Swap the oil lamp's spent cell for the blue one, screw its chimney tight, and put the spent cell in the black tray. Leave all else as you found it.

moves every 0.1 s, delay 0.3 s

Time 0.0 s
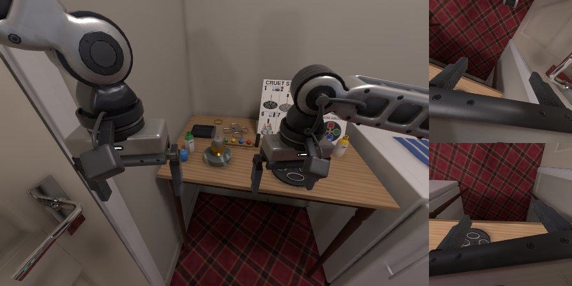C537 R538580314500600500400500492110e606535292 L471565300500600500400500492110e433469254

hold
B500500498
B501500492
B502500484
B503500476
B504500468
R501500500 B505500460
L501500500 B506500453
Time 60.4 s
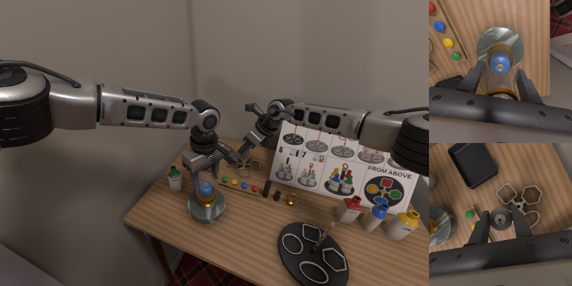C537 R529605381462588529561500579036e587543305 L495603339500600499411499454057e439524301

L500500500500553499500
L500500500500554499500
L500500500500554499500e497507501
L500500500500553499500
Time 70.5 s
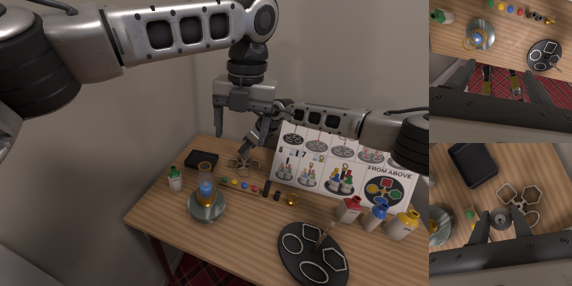C537 R529605381462588529561500579036e587543305 L518559331500600500593500463085e455513297

hold
B500500501
B504500511
B509500528
R498501501 L498501502 B515501544
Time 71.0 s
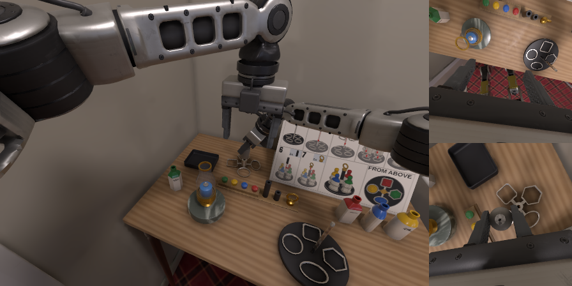C537 R529605381462588529561500579036e587543305 L520559330500600500593500463085e456513297

R497501501 B518501553
B517501551
B513500540
B507500522
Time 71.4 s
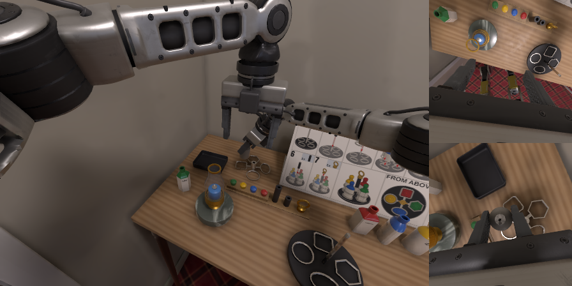C537 R529605381462588529561500579036e584543308 L519559330500600500593500463085e454513297

R502499499500500500500
L502500499
hold
R500500500
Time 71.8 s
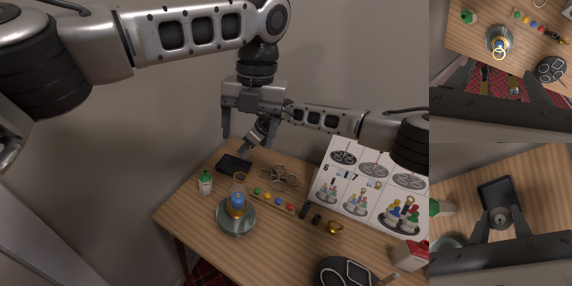C537 R529605381462588529561500579036e587543305 L520559330500600500593500463085e456513297

hold
hold
R499501501
R492509505500502500500
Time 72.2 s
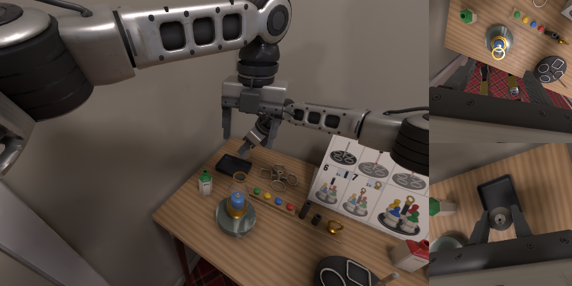C537 R529605381462588529561500579036e587543305 L520559330500600500593500463085e456513297

R484516510500504500500
R483518511500505500500
R486515509500505500500
R492509505
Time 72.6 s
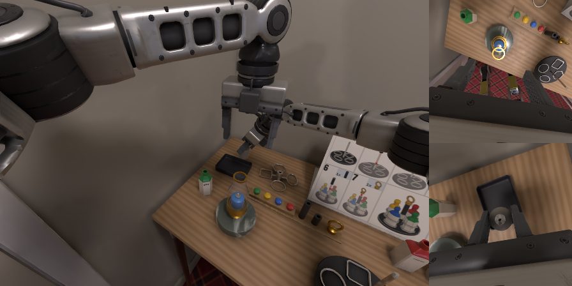C537 R525608384463588530564500577036e582545307 L520559330500600500593500463085e456513297

hold
hold
hold
hold
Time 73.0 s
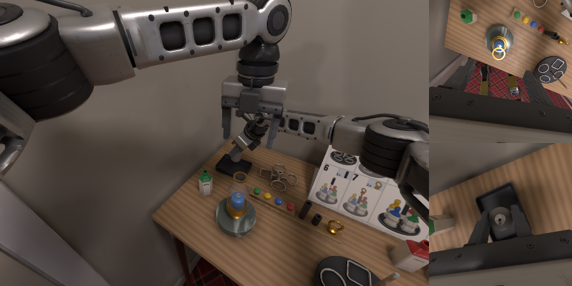C537 R521613386464588531567500574036e576547308 L520559330500600500593500463085e456513297

R498514501
R497528501
R497531500
R499523500
R500513500
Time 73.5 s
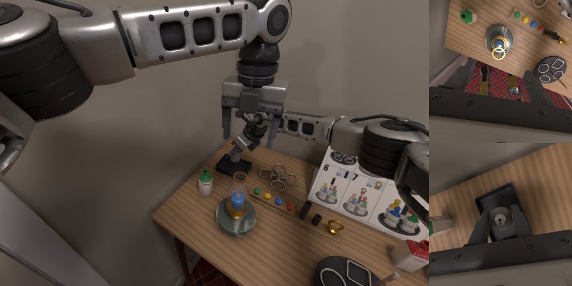C537 R521619386465588531567500574036e574551308 L520559330500600500593500463085e456513297

R500505500500500500523
hold
hold
hold
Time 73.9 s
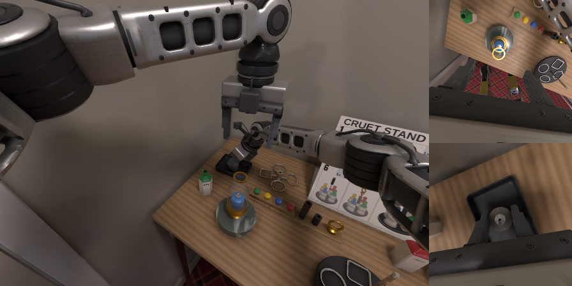C537 R521625386464588531567500574048e572555308 L520559330500600500593500463085e456513297

R500497500
R500486500
R501474500
R501469499
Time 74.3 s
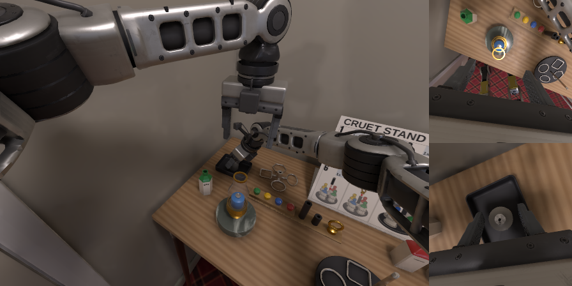C537 R520625386464588531567500574059e572555308 L520559330500600500593500463085e456513297

R502469497
R505465496
R507461494
R507464494
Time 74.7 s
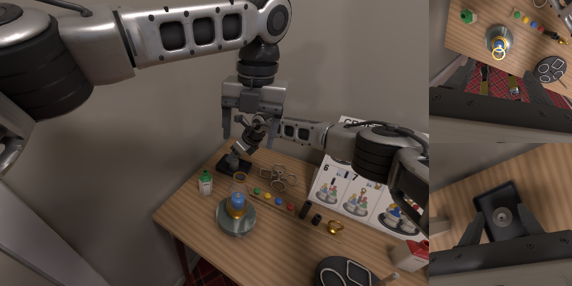C537 R521614386464588532567500574059e576547308 L520559330500600500593500463085e456513297

R505472495500500500500
R503485497
hold
R500500500
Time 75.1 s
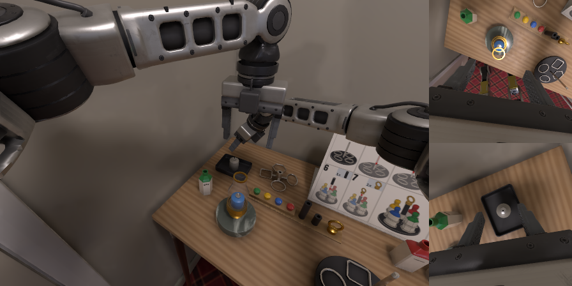C537 R524599384465588532567500574059e583539307 L520559330500600500593500463085e456513297

hold
hold
hold
hold
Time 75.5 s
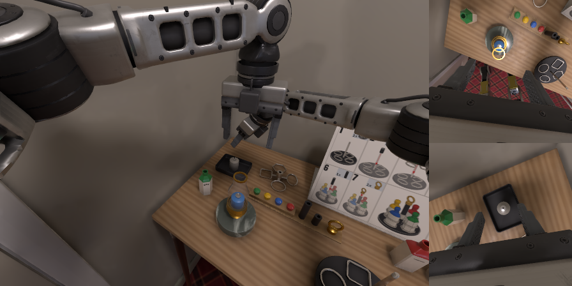C537 R524596383465588532567500574059e584539306 L520559330500600500593500463085e456513297

hold
hold
hold
hold
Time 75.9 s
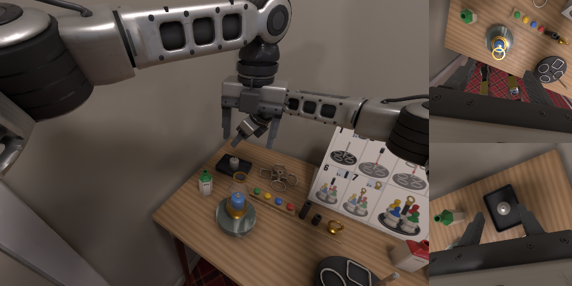C537 R524596383465588532567500574059e584539306 L520559330500600500593500463085e456513297

hold
hold
hold
hold
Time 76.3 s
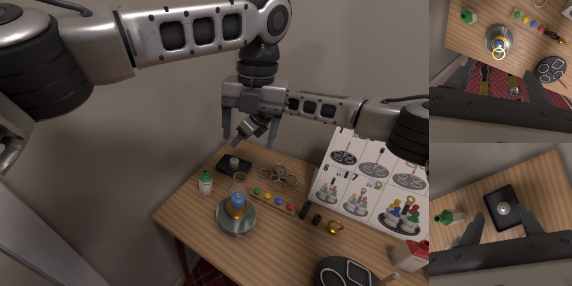C537 R524596383465588532567500574059e584539306 L520559330500600500593500463085e456513297

done
